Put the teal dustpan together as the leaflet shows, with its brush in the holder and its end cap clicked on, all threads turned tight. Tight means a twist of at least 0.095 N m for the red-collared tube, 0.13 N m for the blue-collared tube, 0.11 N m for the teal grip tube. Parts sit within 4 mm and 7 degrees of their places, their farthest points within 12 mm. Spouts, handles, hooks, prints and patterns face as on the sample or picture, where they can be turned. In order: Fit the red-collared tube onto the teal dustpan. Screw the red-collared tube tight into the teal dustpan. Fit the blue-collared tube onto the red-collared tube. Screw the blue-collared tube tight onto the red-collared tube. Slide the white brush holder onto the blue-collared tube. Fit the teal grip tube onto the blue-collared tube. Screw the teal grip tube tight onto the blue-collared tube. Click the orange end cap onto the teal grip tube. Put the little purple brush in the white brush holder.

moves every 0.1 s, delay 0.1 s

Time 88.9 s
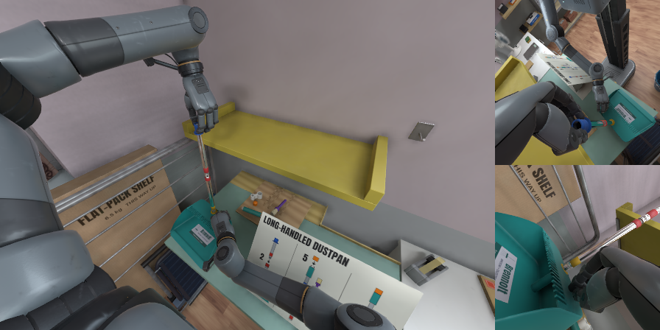C538 R472661357506576565455444569000t513546620i524552625m506554626r487547621e550606262 L463558373481593532449463578014t517467623i525437624m506438625r486442621e417515307 E529538

L495503503501552502500
L495503503501552502500
L495503504502551501500t505466483m500515493e497503501
L496503505502548501500e494505500
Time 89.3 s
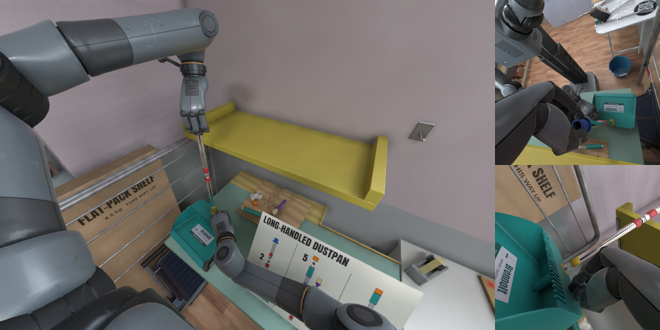C538 R472661357506576565455444569000t513546620i524552625m506554626r487547621e550606262 L463558373509593536519463591014t517468623i525437624m506438625r486442621e417516307 E529538

L496503505502530501500
hold
hold
L498502504502500501500
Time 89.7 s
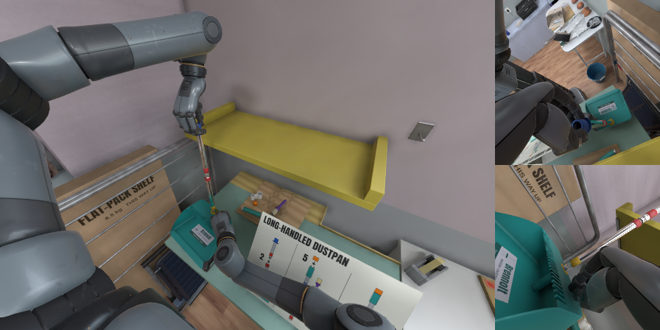C538 R472661357506576565455444569000t513546620i524552625m506554626r487547621e550606262 L463558373517593532543463583014t517468623i525437624m506438625r486442621e417516308 E529538

hold
Lt504473489i499515495m500511495
L498502505501500499500t501490497i500505498m500504498
L498502505501501499500t500501500i500499500m500499500
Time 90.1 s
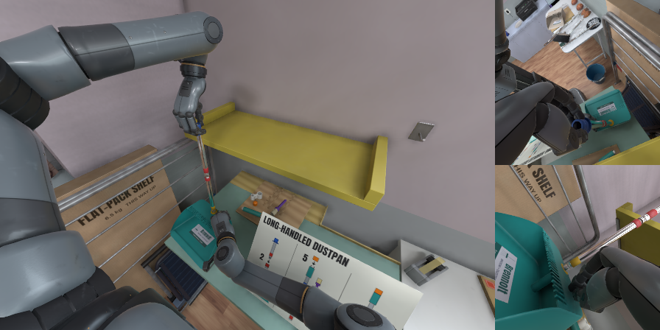C538 R472661357506576565455444569000t513546620i524552625m506554626r487547621e550606262 L463558373517593532543464582015t517468623i525436624m506438625r486442621e417516308 E529538

L498502504502500500500t500501500i500499500r500498500
L499502503502495500500t500501500i500499500m500498500r500497500
L500502503501476500500t500501499i500498500m500497500r500497500
L501502503500456500500t500506499i501494500m500493500r499493500
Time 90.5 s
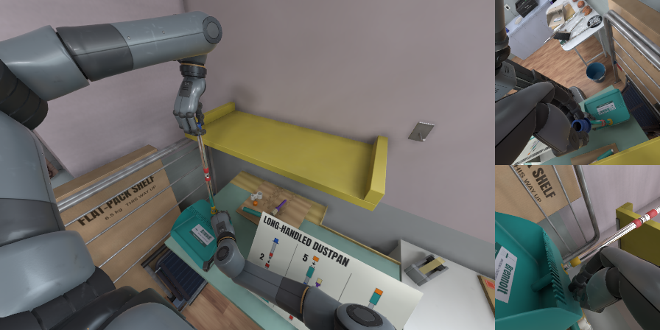C538 R473661357506576565455444569000t513546620i524552625m506554626r487547621e550606262 L463558373512592536530462587020t517471623i525434624m506436624r486439620e417516307 E529538

L502502503499447500500t500511500i501487500m500490500r499489500
L502502504499446499500i501486501r499489500
L502502505500446499500t500505501i501493501r499492500
L501502505500446500500t500501501i500502501
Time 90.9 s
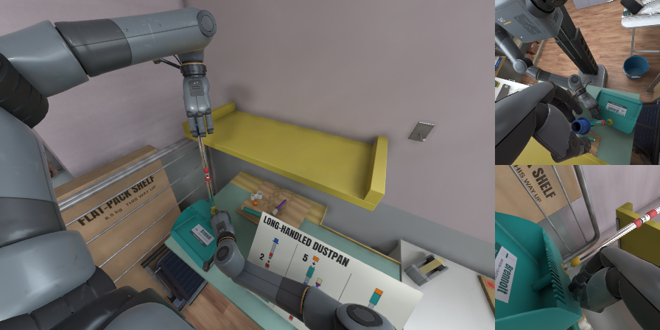C538 R472661357506576565455444569000t513546620i524552625m506554626r487547621e550606262 L463558373483592534457462582041t517481623i526421625m506426624r485427621e417515307 E529538

L501501505499446500500i500505500
L501502505499446499500e488506496
L500502506500446499500
L499502506499446500500
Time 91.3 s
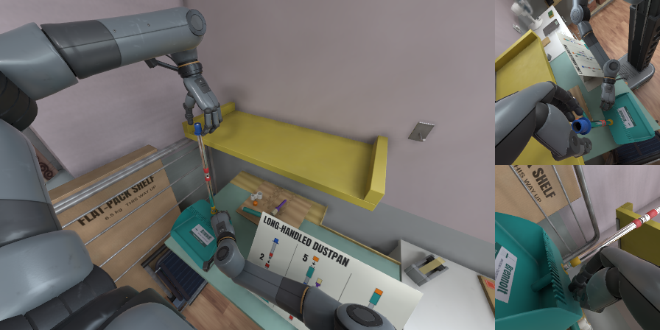C538 R472661357506576565455444569000t513546620i524552625m506554626r487547621e550606262 L463559373465593514414462534039t517481624i526426625m506426624r485426621e414516306 E529538

L499501506499446500500
L498502506500445499500
L498502506500445499500
L498502505499446500500
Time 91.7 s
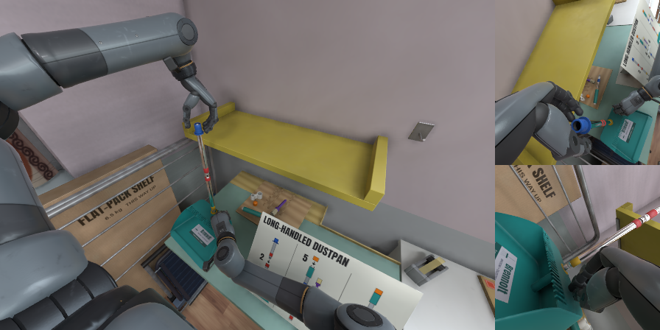C538 R472661357506576565455444569000t513546620i524552625m506554626r487547621e550606262 L463558373468593481421463451038t517481624i526426625m506426624r485426621e407520302 E529538

L497502505499446500500
L497502505500446500500
L497502504500446500500
L496502504499445499500
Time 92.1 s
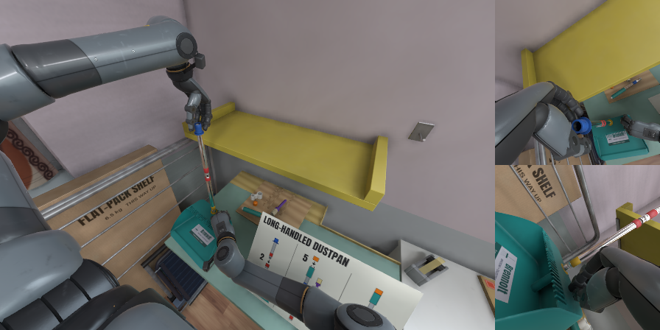C538 R473661357506576565455444569000t513546620i524552625m506554626r487547621e550607262 L462559373493593464482463409038t517481624i526426625m506426624r485426621e404522300 E529538

L496501503499445499500e501500501
L497502502499446500500e504497502
L497502502499446501500
L497501502499446500500
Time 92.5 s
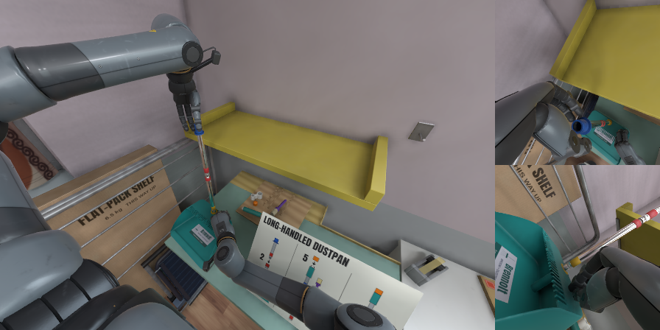C538 R473661357506576565455444569000t513546620i524552625m506554626r487547621e550607262 L462558373522593470555463425038t517481624i526426625m506426624r485426621e406520301 E529538

L498502501500446500500
L498502501500446500500
L498502501499446500500
L499502501499449500500e516488503
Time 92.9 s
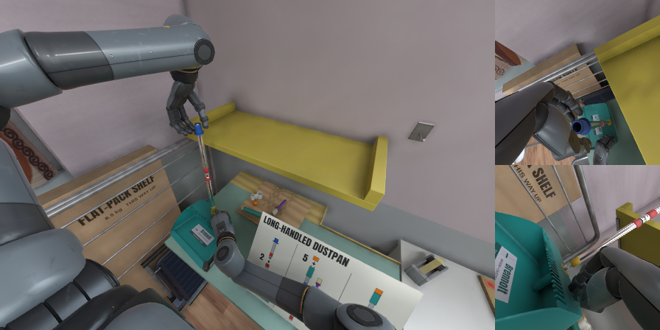C538 R473661357506576565455444569000t513546620i524552625m506554626r487547621e550607262 L462558373537593493590462479038t517481624i526426625m506426624r485426621e409516301 E529538

L499502501499468500500
hold
L499501504500499500500
L499501504500500500500
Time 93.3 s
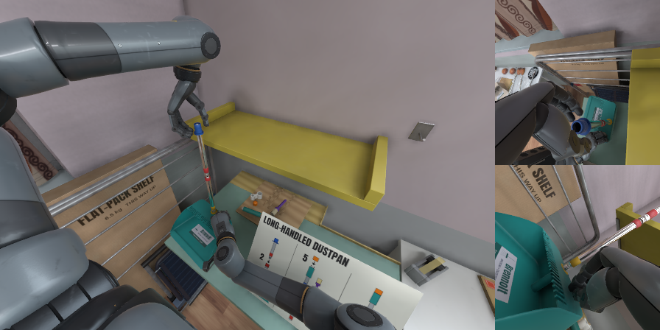C538 R473661357506576565455444569000t513546620i524552625m506554626r487547621e550607262 L462558373537593507591462515038t517481624i526426625m506426624r485426621e414513302 E529538

hold
Lt500497500i500503500m500502500r500502500
L499502503499499500500t500495500i500505500m500505500r500504500
L499502503t500495500
Lt500495500i500505500m500505500r500504500
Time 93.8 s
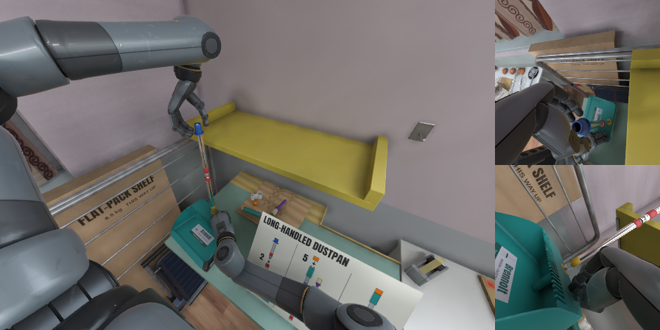C538 R473661357506576565455444569000t513546620i524552625m506554626r487547621e550607262 L462558373537593507591463517032t517478624i526429625m506429624r485428621e414512302 E529538

L499502503500501500500t500495500i500505500m500505500r500504500
Lt500496500i500505500m500505500r500504500
Lt500496500i500505500m500500501r500504500
Lt500500499i500505500m500499500r500504500
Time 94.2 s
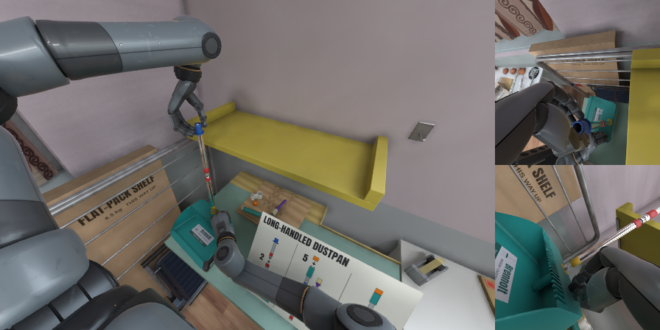C538 R473661357506576565455444569000t513546620i524552625m506554626r487547621e550607262 L462558373537593507591463516022t517473624i525435625m506433625r486433621e414512302 E529538

L500502504499500500500t500499500i500501500m500501500r500505500
Lt501483495i499509497m500506498r501506500
L500502504500504500500t503468488i499517493m500510496
L500502505500523500500t505460481i498523490m500513495
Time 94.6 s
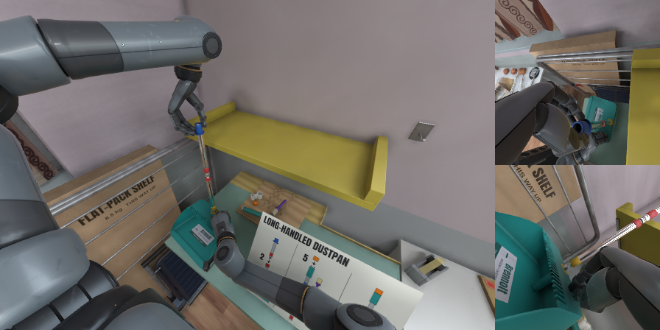C538 R473661357506576565455444569000t513546620i524552625m506554626r487547621e550607262 L462558373536593506592463515020t517471623i525436625m506433625r486439621e414512302 E529538

L500502506500543499500
L500502506500553498500i498525489m500515494
L500502506500555498500
L501503506499554498500
